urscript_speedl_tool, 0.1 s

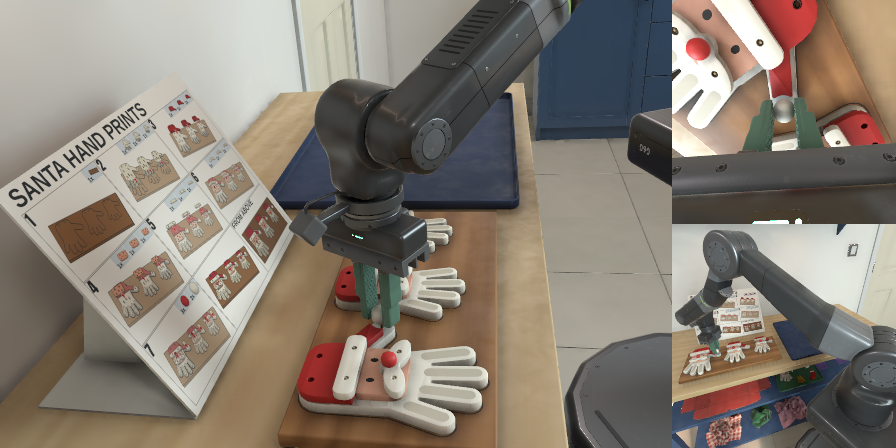R 5 440 633, 0 100 0, -75 0 66, 20. Base. Camera 497, -5 46 89, 99 10 0

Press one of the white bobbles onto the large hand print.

speedl(in_tool([-0.007, 0.009, 0.009, 0.00, 0.00, 0.00]), a=5)
rq_move(223)
set_base([0.000, 0.000, 0.00])
